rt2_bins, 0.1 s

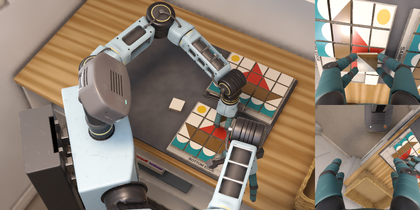R 372 -175 335, 0 0 -100, 0 100 0, 112, tips 19 -66 131, 19 66 131, -19 66 131, -19 -66 131. L 467 142 83, 0 1 -100, 63 78 0, 41, tips 18 28 131, 19 -29 131, -19 -29 131, -19 29 131. Base. Camera 76 -668 1509, 10 54 -83, 97 -24 -4

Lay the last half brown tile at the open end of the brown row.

0 128 128 128 128 128 128 0 128 128 128 128 128 128 128 128 128 128 128 128 130 110 126 128 128 125 194 128 128 128 128 128 128 128 128 128 128 128 128 128 128 128
